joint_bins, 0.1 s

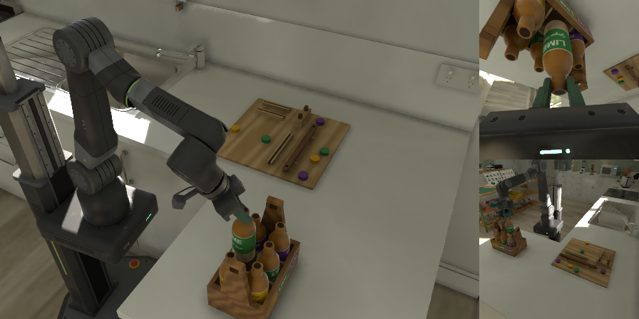R joints 13 20 78 27 66 -62, 566 -81 1155, 37 33 -86, -66 75 0, 25. Torso joints 476. Camera 827 -724 1924, -29 70 -65, 92 39 0

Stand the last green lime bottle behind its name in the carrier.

128 128 131 128 124 127 1 128
